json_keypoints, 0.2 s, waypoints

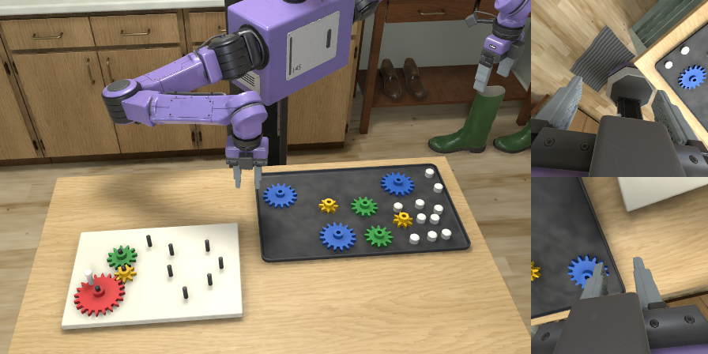R 320 -396 978, 0 -1 -100, -69 -72 1, 36. L 556 211 1125, 0 0 -100, 0 -100 0, 94. Base. Camera 1094 -1007 1912, -55 48 -68, 66 75 -1
{"right": {"points": [320.1, -395.0, 1098.2, 339.1, -375.8, 977.9, 300.1, -416.3, 978.4]}, "left": {"points": [556.0, 210.9, 1244.8, 556.0, 154.0, 1124.7, 556.0, 268.0, 1124.8]}, "base": [0.0, 0.0, 0.000]}

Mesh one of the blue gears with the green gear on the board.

{"right": {"points": [331.6, -327.8, 1084.3, 351.0, -307.3, 964.3, 312.0, -347.9, 964.3]}, "left": {"points": [556.1, 211.0, 1244.8, 556.1, 154.0, 1124.8, 556.1, 268.0, 1124.8]}}
